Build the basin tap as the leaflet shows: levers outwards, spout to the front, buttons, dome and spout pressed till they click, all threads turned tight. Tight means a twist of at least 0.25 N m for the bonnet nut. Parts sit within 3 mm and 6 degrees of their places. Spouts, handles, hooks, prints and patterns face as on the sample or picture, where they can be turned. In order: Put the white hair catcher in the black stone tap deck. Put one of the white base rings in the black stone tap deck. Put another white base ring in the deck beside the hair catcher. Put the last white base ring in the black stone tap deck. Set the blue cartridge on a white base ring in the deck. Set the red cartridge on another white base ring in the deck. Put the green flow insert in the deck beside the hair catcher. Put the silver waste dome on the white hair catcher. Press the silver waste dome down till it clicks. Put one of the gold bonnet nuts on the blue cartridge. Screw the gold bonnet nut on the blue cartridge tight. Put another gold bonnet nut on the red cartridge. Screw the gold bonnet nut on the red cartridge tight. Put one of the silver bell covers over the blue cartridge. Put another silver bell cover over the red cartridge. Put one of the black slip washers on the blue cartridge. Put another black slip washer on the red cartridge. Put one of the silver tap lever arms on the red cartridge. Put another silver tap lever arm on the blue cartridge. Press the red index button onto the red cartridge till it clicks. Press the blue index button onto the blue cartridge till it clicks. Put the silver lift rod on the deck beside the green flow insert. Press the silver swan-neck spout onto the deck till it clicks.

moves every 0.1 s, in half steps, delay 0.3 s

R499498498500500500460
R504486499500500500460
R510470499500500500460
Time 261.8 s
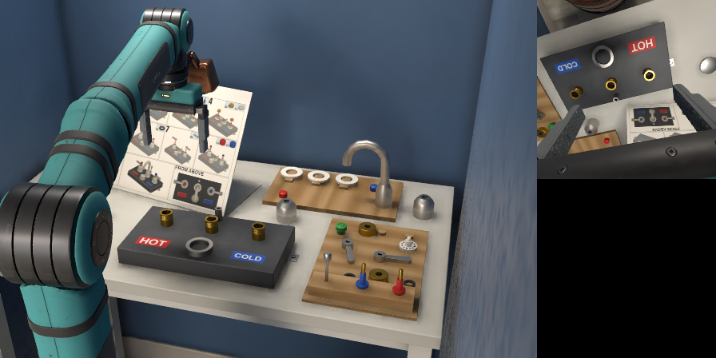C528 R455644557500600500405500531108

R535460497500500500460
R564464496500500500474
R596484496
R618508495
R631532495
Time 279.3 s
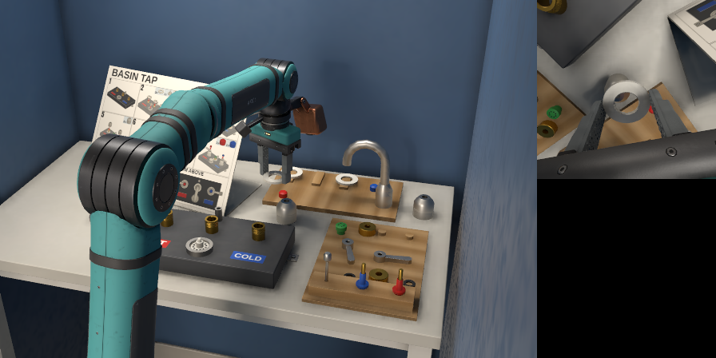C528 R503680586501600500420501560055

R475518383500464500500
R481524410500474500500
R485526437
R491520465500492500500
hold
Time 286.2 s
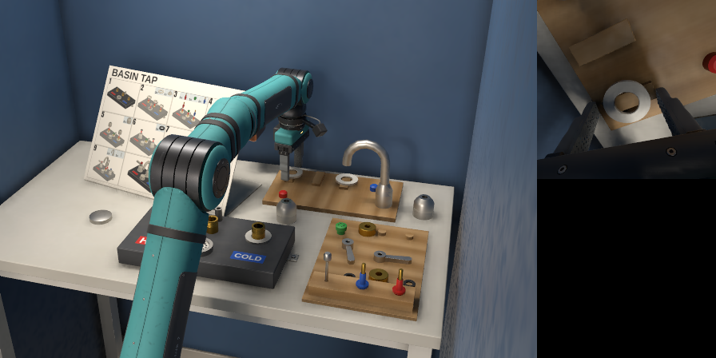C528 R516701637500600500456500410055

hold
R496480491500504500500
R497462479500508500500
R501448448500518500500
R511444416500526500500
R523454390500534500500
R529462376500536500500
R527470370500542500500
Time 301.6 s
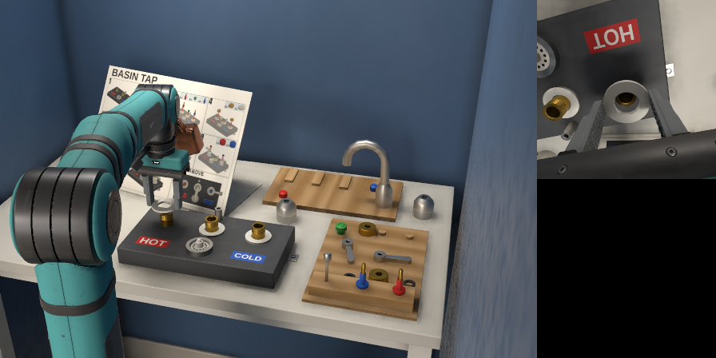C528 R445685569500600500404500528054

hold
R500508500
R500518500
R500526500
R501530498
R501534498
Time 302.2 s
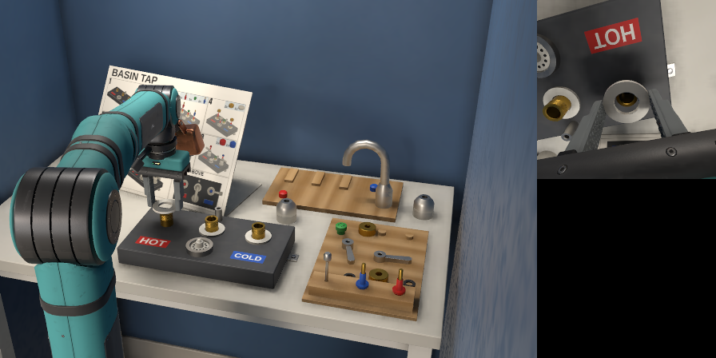C528 R445687570500600500404500528054

R501540498
R499538498
R499530498
R499516498
hold
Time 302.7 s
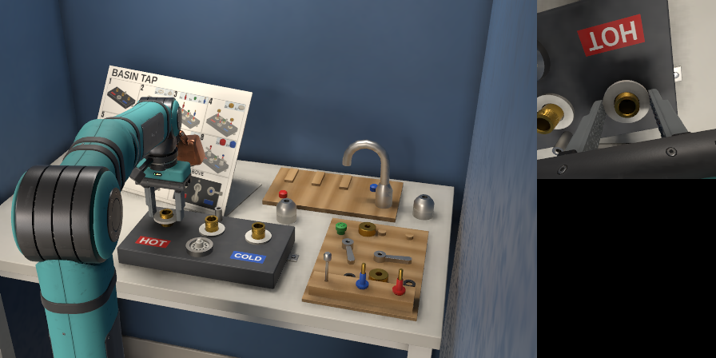C528 R445694570500600500404500528054

hold
hold
R499498498500500500511
hold
hold
hold
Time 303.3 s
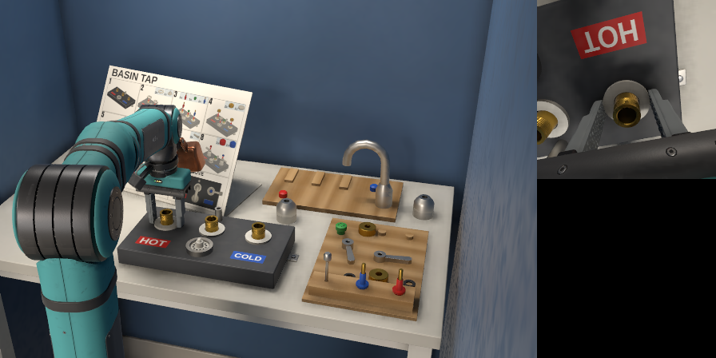C528 R445696570500600500404500528054

R501496498
R501478498
R501454498
R505428496
R512414492
R539418478
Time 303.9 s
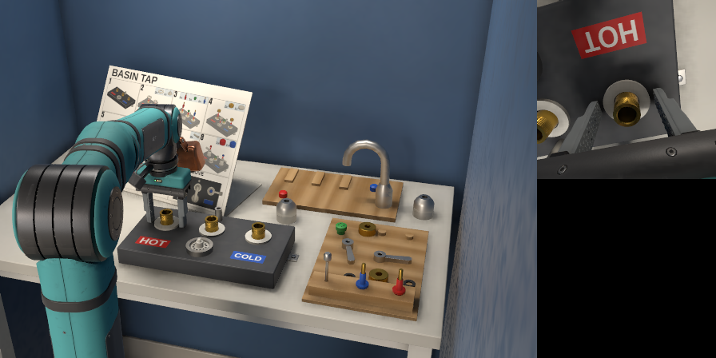C528 R445694570500600500404500528065

R570432461500500500464
R600452444
R618468435
R628480430
R631488427
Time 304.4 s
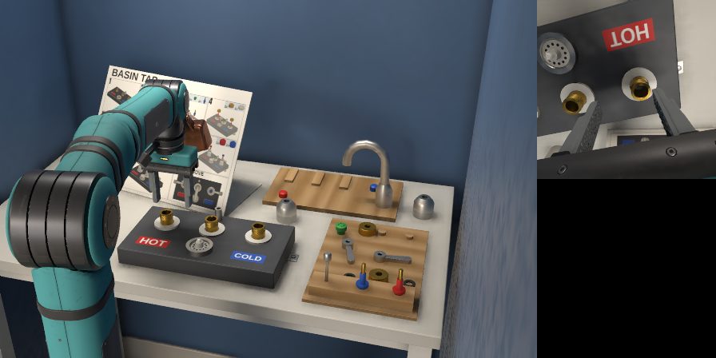C528 R454680565500600500404500528041

R631492427
R633494426
R633496428
R633496428
R633496426
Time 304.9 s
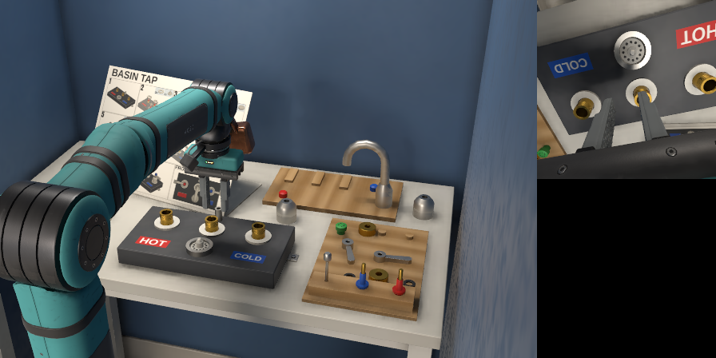C528 R479677552499600501404499528029

R633496426
R633496426
R633496426
R633496426
R631496427
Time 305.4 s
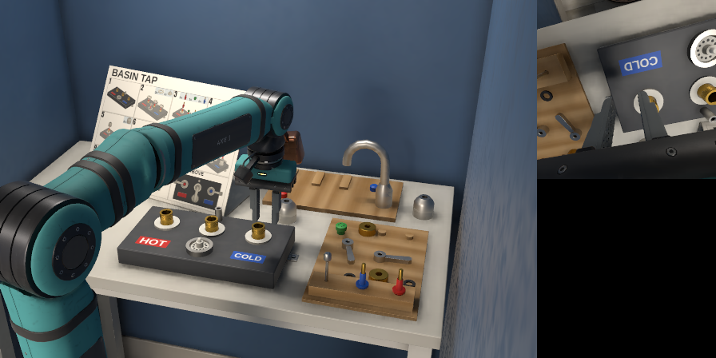C528 R505677538499600501404499528029

R631498429
R629504429
R620510434
R606516442
R579522456
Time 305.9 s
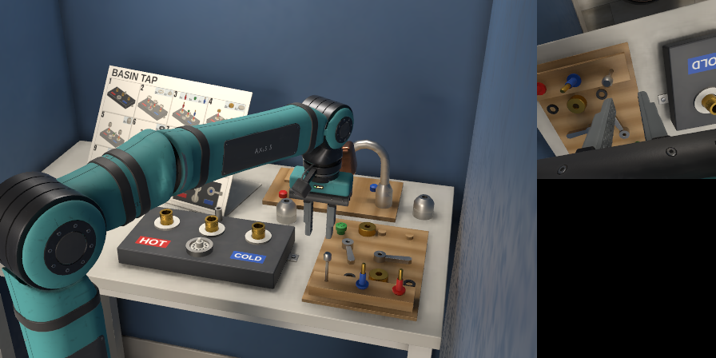C528 R533677523499600501404499528029

R554528470
R528522483
hold
hold
hold
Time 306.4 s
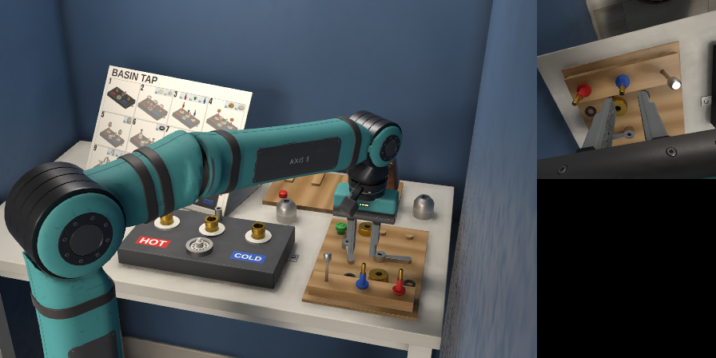C528 R546681516499600500404499528029

R498498499
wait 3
R496496499
hold
hold
R496518499
R494540500
R494564500
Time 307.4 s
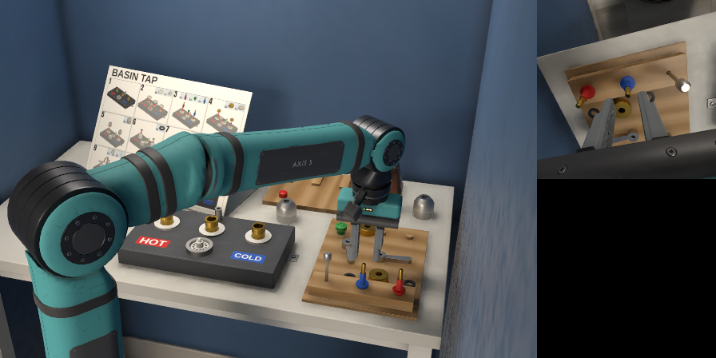C528 R546682515500600500404500528029

R496572501
R498566499
R498550499
R498530499
hold
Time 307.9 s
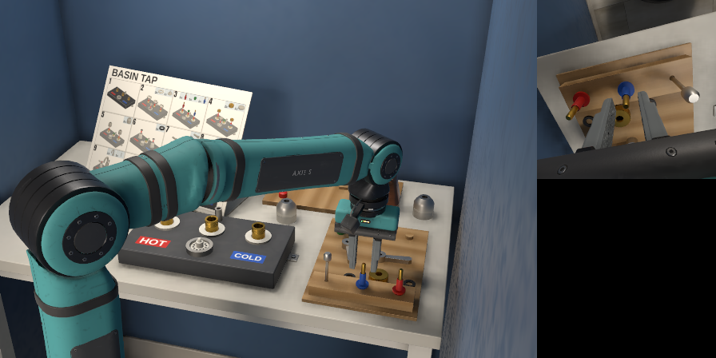C528 R546693516500600500404500528029

hold
hold
R498496499500500500471
hold
hold
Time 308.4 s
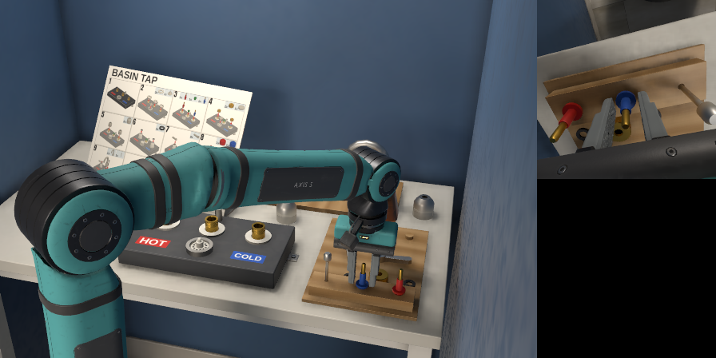C528 R546697516500600500404500528029

hold
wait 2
R498478499
R498458499
R496434501
R492422507
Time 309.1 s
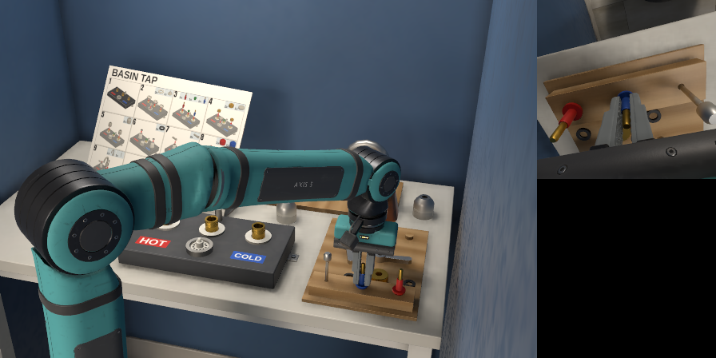C528 R546697516500600500404500528010

R477422529
R460430555
R441442584
R428454602
R413464608
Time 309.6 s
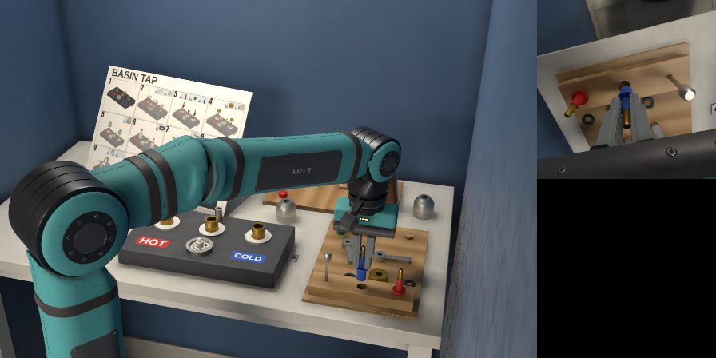C528 R543683519500600500404500528010

R402472607
R389476599
R380480589
R370484577
R367488565501500502500
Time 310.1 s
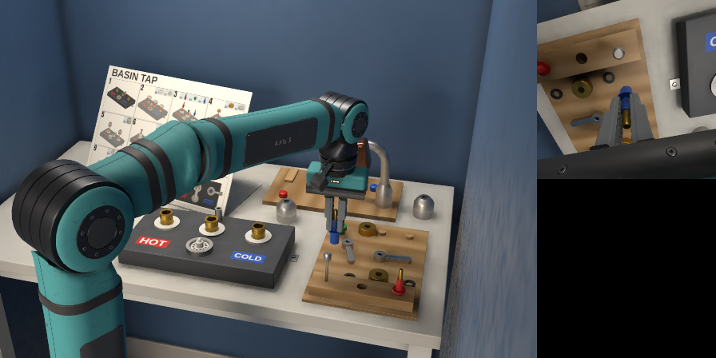C528 R530677537500600499404500528010

R373496551
R386502539
R413514529
R439520520
R466520512
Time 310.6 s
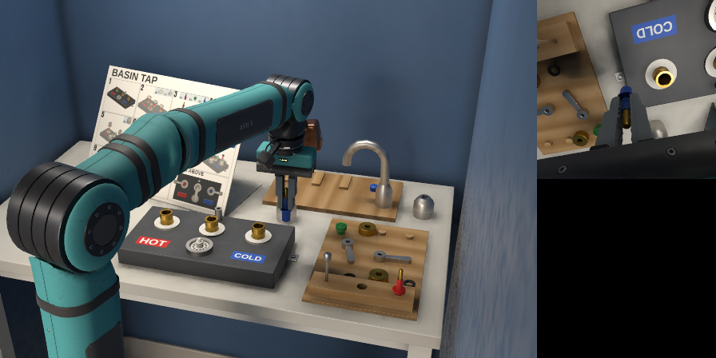C528 R505674552500600499404500528010

hold
hold
hold
hold
hold
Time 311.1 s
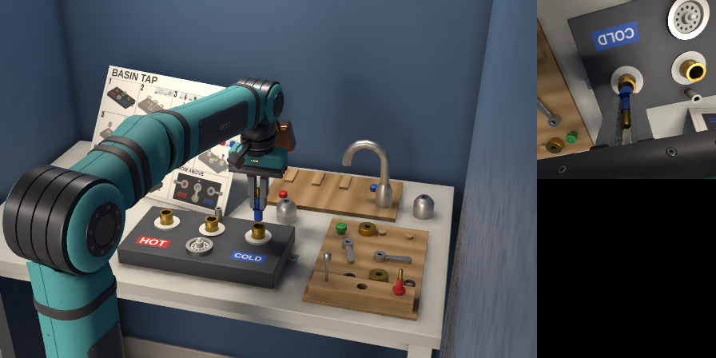C528 R496678555499600499404500528010

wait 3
R501508498
R502520499
R502528499
R500530500
R499534498
R499536498
R499536498
